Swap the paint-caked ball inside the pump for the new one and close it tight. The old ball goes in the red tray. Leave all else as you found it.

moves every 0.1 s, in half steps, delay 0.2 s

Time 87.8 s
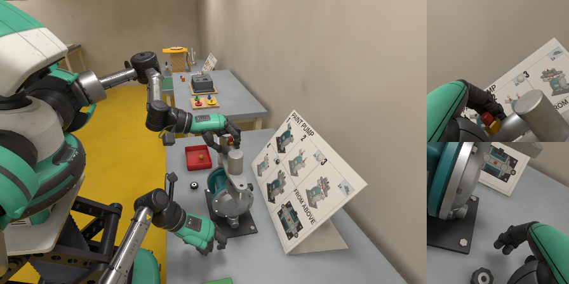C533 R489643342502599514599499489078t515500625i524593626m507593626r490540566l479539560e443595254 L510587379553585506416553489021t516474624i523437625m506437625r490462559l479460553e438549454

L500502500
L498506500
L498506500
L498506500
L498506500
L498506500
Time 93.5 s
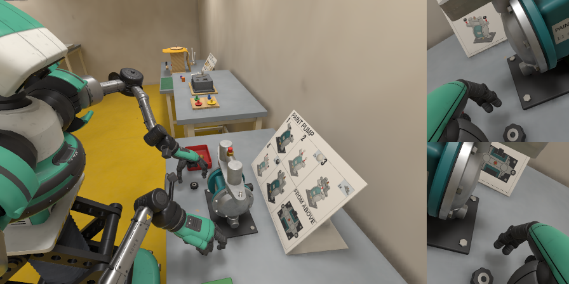C533 R489643342502599514599499489078t515500625i524593626m507593626r490540566l479539560e443595254 L477642407505599487406500467077t515500624i523408625m506407625r490460566l478461559e411570478

R500528502t500511500i500489500m500488500 L503528496t499488500i501512500m500512500
R500526502t500510500i500489500m500488500 L501526496t500489500i500512500m500512500
R500524500t500510500i500488500m500487500 L500522498t500489500i500512500m500512500
R500514498t500510500i500488500m500487500 L498514500t500490500i500512500m500512500
Rt500510500i500487500m500487500 Lt500491500i500512500m500512500
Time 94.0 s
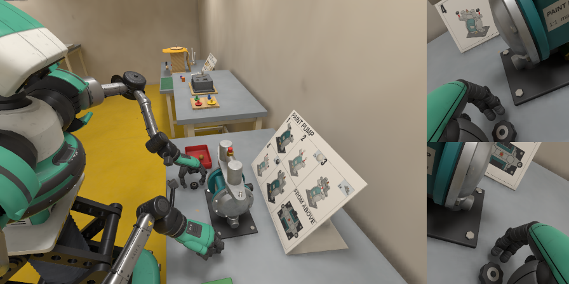C533 R489650343502599514599500489046t515515625i524576626m506575626r490540566l479539560e442598255 L478649406505599487406500467043t515483624i523426625m506425625r490460566l478461559e413574476

Rt500510500i500494500m500494500 Lt500490500i500505500m500505500
Rt500511500i500494500m500495500 Lt500494500i500505500m500505500
Rt501505498i499497498m500497498r500500499l500500499 Lt500494499i500503499m500503499r500500499
Rt502511496i498492497m499493496r500500497l500500498 Lt501488497i499508498m500507497r500500497l501499498
Rt502518494i498489496m499489495l501500497 Lt502481494i498510496m499510495
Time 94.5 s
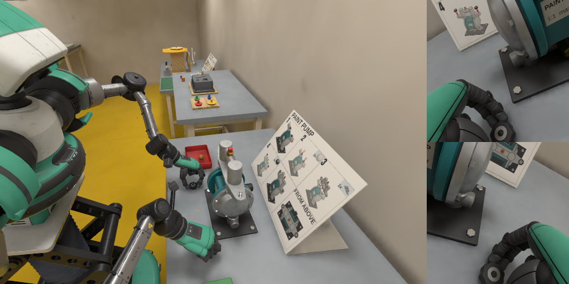C533 R489651343502599514599499489027t514524625i524566626m507565626r490540566l479539560e442598255 L477650406505599487406500467027t515476625i524434626m506433626r490460566l478461559e413574476

R500498500i499491498m499492497r500500497 L500496500r500500497l501499497
R500486500t501520495i499490497m500491497r500500497l501501497 L500486500t502478494i498512497m499512496r500500497
R500468500 L502472500m500511497l500500498
R500444500r500500497l500500498 L500452500t501479494r500500497l500500498e497474506
R498424500t502519495r500500497l500500498 L500432500
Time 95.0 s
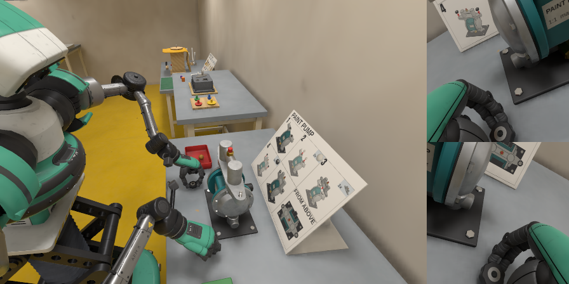C533 R489648343502599514599499489025t515524624i524565625m506563625r490540561l479540555e442597255 L478647406505599487406500467025t516476624i523436626m506435625r491460561l479460556e413573476

R502402500500492502500e518462491 L502408500500494502500r500500497l500499498
R504386501500482502500r500501497l500501498e519450487 L504394503500486502500
R511378498500464502500 L507386505500472500500r499499498l500499498
R515378497502450502500 L511384506500456500500
R519380495502442500500r499501499l500501499 L515382507500446500500e544452473
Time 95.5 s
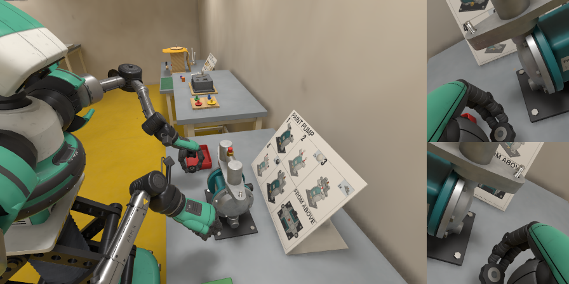C533 R490622342500599513600500502025t515524624i524565625m506563625r491541558l479540553e446587252 L478623407506599487410500457025t515476624i523436626m506435626r490460558l479459553e412563478

R523384498502438500500 L519384510500442500500r500499499l500499498e549446464
R536396505502436500500 L526394511502440500500e552450461
R552412514502438500500r500501499l500501499 L537410511502440500500e553450453
R571444525502446500500 L557436511502444500500t501479494r500499499e551442446
R579474533502454500500 L575462510500450500500e548440440
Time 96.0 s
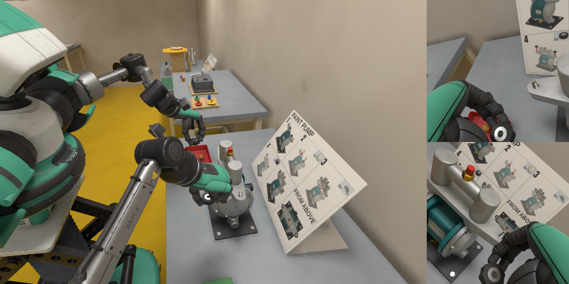C533 R498595343493599511584500554025t515524624i524565625m506563625r490542557l478541552e449576251 L484596410512599492442500419025t515476624i523436626m506435626r490459557l478458551e424551469

R579498535500462500500 L580484509500460500500e542450437
R571504533500472498500 L572496505502470498500e533456443
R550510527500484498500 L551504499502482498500e524472456
R531508520 L532504494e513484474
R512506510 L513504494
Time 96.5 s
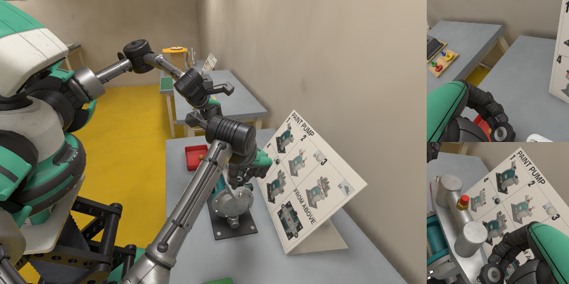C533 R516593351489599509564500577025t515524624i524565625m506563625r490542556l478542551e461578266 L502591412513599496472500404025t515476624i523436626m506435626r490458556l478458551e434538454

R503502505
L500500500
hold
hold
hold
R496510497 L501508494
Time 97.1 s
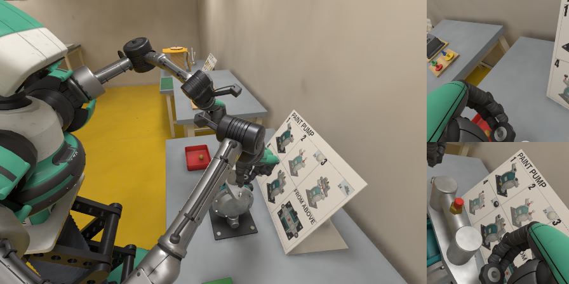C533 R518593353490599509564500577025t515524624i524565625m506563625r490542556l478542551e461578267 L504592411513599496472500404025t515476624i523436626m506435626r490458556l478458551e435538452

R492520497 L503516486
R491526496 L504522480
R491524496498500498500 L504522480
R492520497 L502518488
R496514499 L501514496
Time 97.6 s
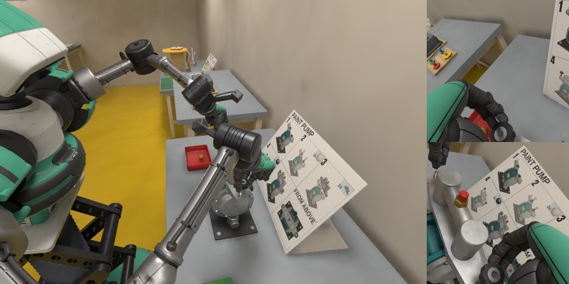C533 R516598352490599508564500577025t515524624i524565625m506563625r490542556l478542551e460580265 L505596408513599496472500404025t515476624i523436626m506435626r490458556l478458551e438540450

R498510500 L498510498
R500508500 L498510500
R500508500 L500510500
R500512500 L500510500
R500514500 L500512500
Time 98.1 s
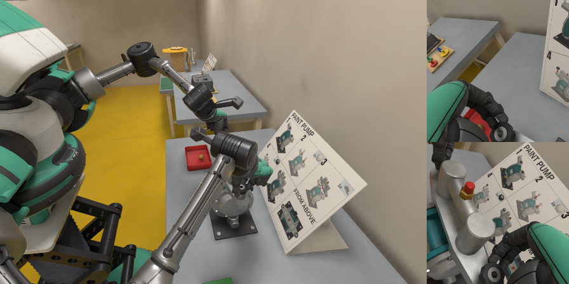C533 R516601352491599508564500577025t515524624i524565625m506563625r490542556l478542551e459581265 L505600407513599496472500404025t515476624i523436626m506435626r490458556l478458551e439541450

R500512500 L498512500
R500508500 L498508500
hold
L500500498t500479494r500499500
L500500498
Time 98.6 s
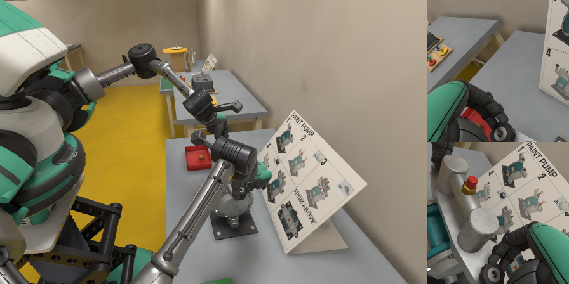C533 R516604352491599508563500577025t515524624i524565625m506563625r490542556l478542551e458582264 L505602407513599496472500404025t515476624i523436626m506435626r490458556l478458551e439543450

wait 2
R496498497502500502500t502528491i498486496m499488495r500501500 L499498496t502471490i498515494m500515493
R493494495502502502500t502530490i498485496m499487495 L497496493500502500500t502469489i498516494m500516493
R493494495502504502500t503530490 L497496493500506500500t502469489m499517493
R493496495500512500500i497483495m500486494 L497496495500510498500e492492509
R493496495500538500500 L497496495498530500500
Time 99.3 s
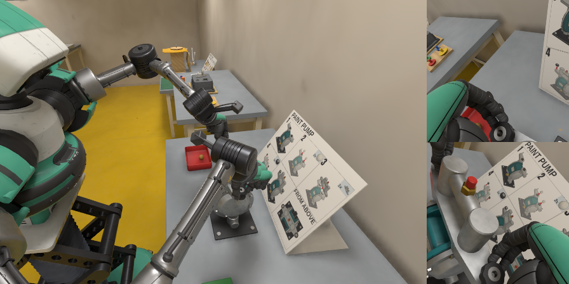C533 R515603352490599509565500576024t514525624i524565626m506564626r490543556l478542551e458582264 L505602407513599496471500404024t514475624i524436626m507434626r490457556l478458551e439542450

R492498497500566500500 L496498497500554502500
R492498497498586502500t504527491i497482494m499484493e500498498 L496498497500570502500e460498554
R492498497498596502500e516496521 L496498497500576500500
R492498499498594500500 L496500497500574500500
R492498499500582500500 L496500499500566500500
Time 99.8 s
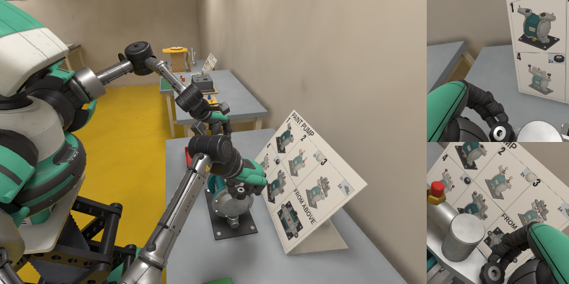C533 R515603352496599513596500527024t514526624i523566626m506564626r490543556l478542551e458582264 L505602407510599491430500428024t514475624i524436626m505434626r490457556l478458551e431542460

R494498499500550500500 L496500497500542500500
R494496499498520500500
hold
hold
R496498499t503521493i499486495m500488495 Lt503477493i498513496m500514494
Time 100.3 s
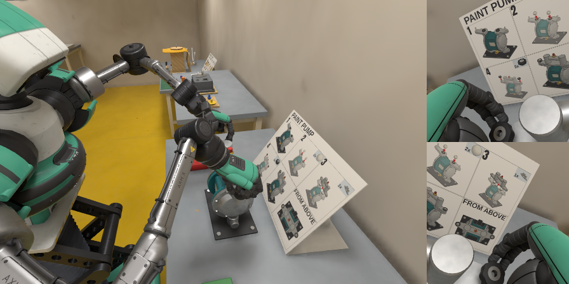C533 R515603352502599514599499488024t514526624i523566626m506564626r490543556l478542551e462582270 L505602406507599488412501453024t514475624i524436626m505434626r490457556l478458551e425544466

Rt501507499i500495499m500496499 Lt501492498i499504499m500505498
Rt500499500i500501500m500501500 Lt500501500i500499500m500499500
Rt500499500i499502500m500501500 Lt500501500i500499500m500499500
R496498499t500499500i499502500m500502500 Lt500502500i500499500m500499500
Rt500498500i499502500m500502500 L498500500t500502500i500499500m500499500
Rt500495500i500505500m500506500r500499501l500499501 Lt500505500i500494500m500496500r500501501l500501501
Ri500506499m500508499r500500503 Li500491499m500494499r500503503l501503503
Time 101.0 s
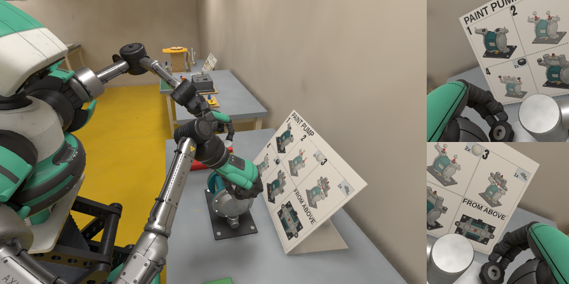C533 R515603352502599514599499489029t514524624i523569626m506567626r490543556l478542551e462582270 L505602406507599488412501453029t514477624i524433626m505431626r490457556l478458551e425544466

Ri500504499m500506499r500499504l501498505 Lt501503500i499493499m501494499r500502506l500501504
Rt501499500m500502499r500497505l500499503 Li500497499m501498499l501502504
R502498500i500499500r500498506l501499506 L502498502t501500500r500500503l500501505
R514498499r500500504 L511498508i500501500r500500502
R528500501r500501503l501499504 L519498518500500502500r500500502l500500503
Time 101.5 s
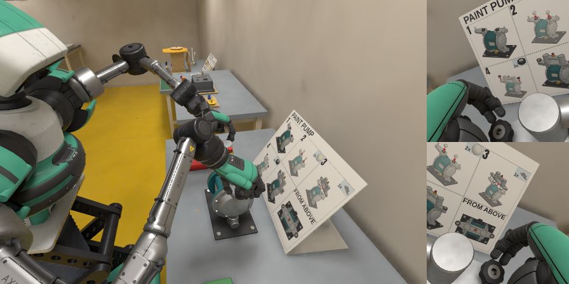C533 R515603351502599514599500489040t515519624i523575625m506574625r490541561l478540555e462582271 L505602406507599488412501453040t515481624i524425625m506425625r490459562l479461555e425544466

R529500518r500500502l500500502 L510498534
R516500533t501504500 L492498545500500500500t499497500r500500502l501500502e469502527
R475502538500500500500t503509500l500500501e511498520 L457500523t498493499r500500502e462498528
R436500527t503511500e502506502 L433500488t499494500e470494519
R447502498t501504500e492508486 L458502466500500500500t500499500r500500501e498496500
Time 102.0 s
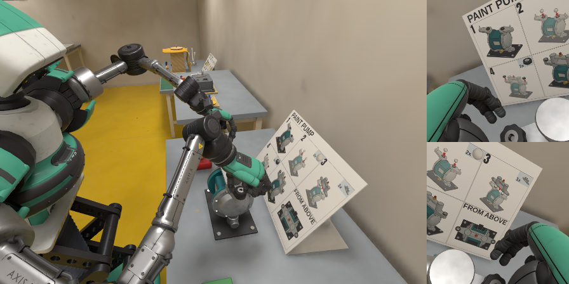C533 R519603355502599514599500489044t514515625i523574625m506574625r490541566l479539559e464582275 L505601413507599488412500453041t515482624i524426625m506426625r490460564l479461559e420544470

R483496470t500501500 L503494462e522490482
R498500455t499498500m499491499 L524496458
R495502448m498488498 L524498449i502504500
R486500446m499485498 L512498447i502508500
R482500452i499494499m500488497 L508496455i501508500
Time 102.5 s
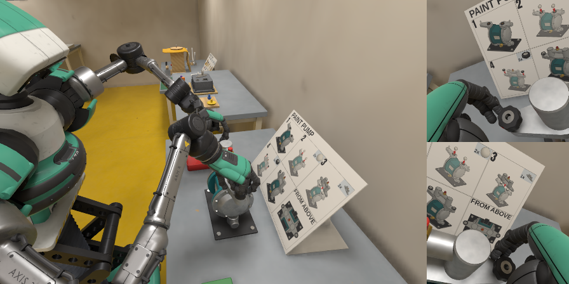C533 R512603353502599514599499489044t515521624i525578626m507583627r490540566l479539560e461583269 L502602407507599488412500452042t515480624i523420626m506425625r490460566l479461560e425543467

R522498469i498490499m500497499 L530496491i500503500m501509499
R562498493i499491499m500503500 L553498530i499500500m500511498
R554500518i500498500m500505501 L537502543i499498500
R520502536i500501500 L502502535m500501500e482498519
R499498536 L481500527i500499500m500498501
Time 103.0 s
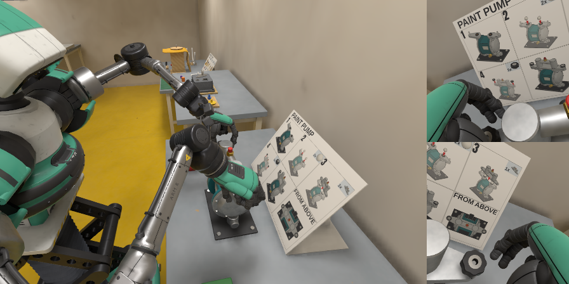C533 R517603345501599514599500489037t515520624i523572625m506571624r490540566l479539560e460582267 L510601404506599488412500453037t515480624i524428626m506428625r490460566l479461560e428544463

R498496534t504502500 L478498531
R508498536t508504500 L485500540t493495499
R509500538t509506500 L488502543t493494499
R475500534t509509500 L462502517t494493499
R439500521t505509499e500502500 L436502482t499497500
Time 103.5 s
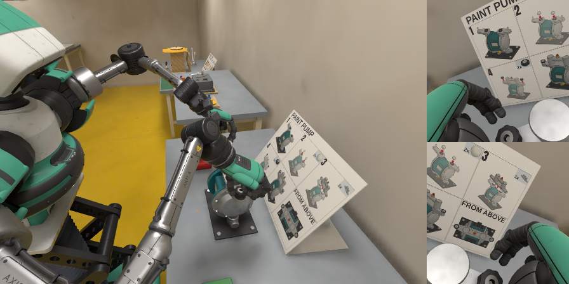C533 R518603354501599514599500489045t512513625i523573625m506574625r490540566l479539560e464583275 L506601412507599488412500453042t516484625i524426626m506427626r490460566l479461560e422545469

R446500496t499502500 L458498462t502501501
R481498472t497499500 L499496461e524488478
R498502457m499491498 L524496460e534488472
R497500449t498498500m497487498 L524498449e537488466
R486500444i500499500m497485497 L512498445i502508499
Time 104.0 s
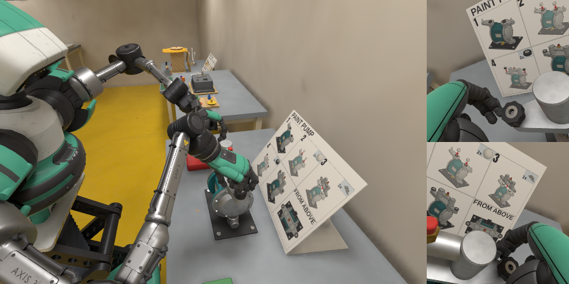C533 R511603356502599514599499490042t516521624i523573625m509584627r490540566l479539560e462583271 L500602409507599488412500452041t514480625i522421626m506427626r490460566l479461560e422544468

R483500448i499494500m499486498 L506496454i501508499
R522500468i498490499m500496499 L530496491i500503499m500508498
R562498493i499491499m501503501 L553498530i500499500m500510497
R553500520i500498500 L537502543
R520500536i500501500m500504501 L502502533m500501500
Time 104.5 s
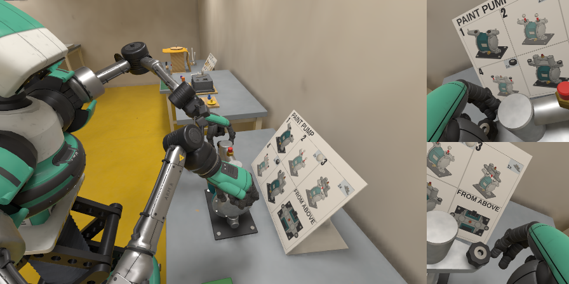C533 R514603344502599514599500489036t515520624i524573625m506569624r490540566l479539560e459582266 L507601401506599488412500453038t515480625i524428625m506425625r490460566l479461560e429544463

R499498536 L481500527t499499499m500499501
R498498534t504502500m500501500 L478498529t495497499m500498501
R508498536t507503500 L485500540t493495498e476500522
R511498539t509506500 L488500543t493493498e469498523
R475500534t509509500 L462500517t495492499e467496522
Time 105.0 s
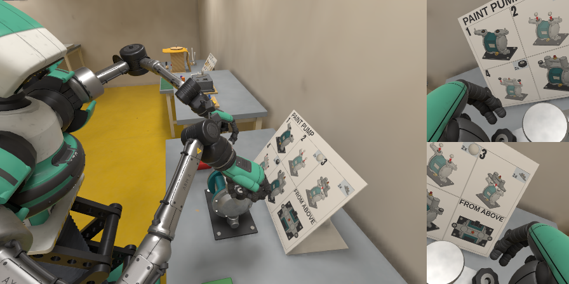C533 R518603352501599514599500489044t509515624i524573625m506574625r490540566l479539560e463583273 L506601409507599488412500453043t518485625i524427625m506427625r490460566l479461560e423545468

R439502521t505509500e500504498 L437502480t500498500
R448500494t499501500 L458498462t502501501
R481496470 L499494461
R498500457t497498500m498492498 L522498457
R495500448m497487498 L524498449t501501500
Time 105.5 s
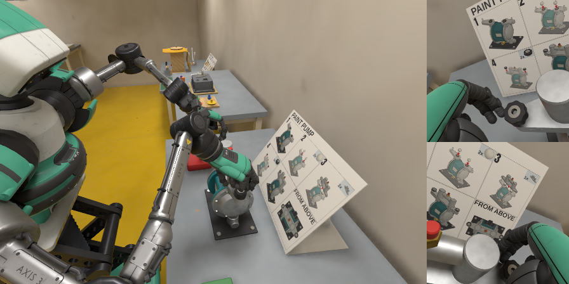C533 R511603357502599514599499489041t518522624i524573625m509583627r490540566l479539560e463583273 L498602410507599488412500452039t514479624i523424625m506426625r490460566l479461560e421544470

R486500444t499499500i500499500m497485497 L512498447i501508500
R483500450m499487497 L506496454i500508500
R522496469i498490500m500496499 L530496489i500503500m501508499
R563498491i498490500m501503501 L554498528i500499500m500511498e510502492
R556500518i500498500m501505502 L537502543
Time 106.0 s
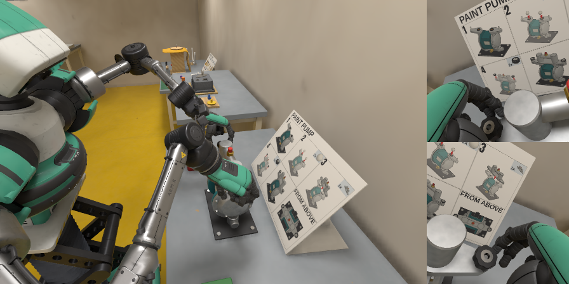C533 R510604345502599514599500489038t515520624i524577625m505569624r490540566l479539560e458583264 L504602400506599488412500453041t515480624i524428626m506419626r490460566l479461560e429544463

R520502536i500501500 L502502535m500501500
R499498538 L481500527m500498501
R497496536m500501500 L478498529t494497500
R508498536t507504501e513494527 L487500538t493495500
R510500536t509506500 L488502543t493494500
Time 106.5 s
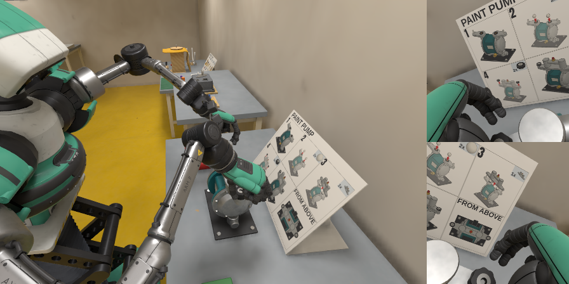C533 R518604350501599514599500489042t509516624i523573625m507573626r490540566l479539560e463583272 L508602407507599488412500453042t520484625i524426626m507427625r490460566l479461560e425544467

R476500532t508509500 L460502517t495492499
R437502521t505509499 L434502482t499497500
R448498496t499501500 L458496462t502500500
R485496473 L503496464t502502500e524488478
R515500464t497498500m498492498 L534498472
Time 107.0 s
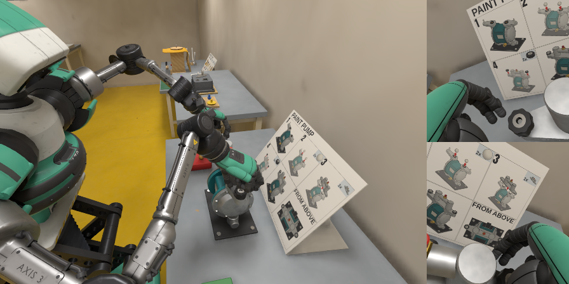C533 R511604358502599514599500489039t518522624i523573625m507578626r490540566l479539560e464584275 L498602411507599487412500453037t513478624i524426626m506426626r490460566l479461560e419545471

R525500464m497488497 L539498477t501501500i501504500
R519500475t499499500m498489497 L525498486i501505499
Rm499495499
Rm500501501 Li500500499
Li500499501
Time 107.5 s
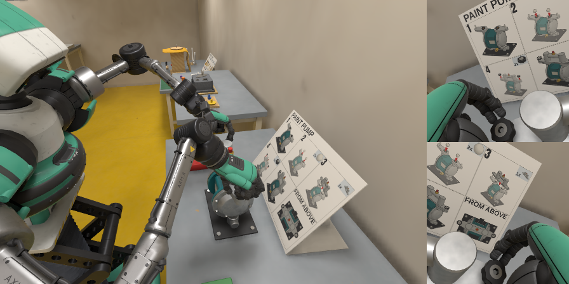C533 R515604351501599514599500489037t515520624i523573625m506571624r490540566l479539560e462583271 L505602406506599488412500453038t515480625i524427625m506426626r490460566l479461560e425544467

Rm501503501 Li500499501
hold
L501500496
R502500500
hold
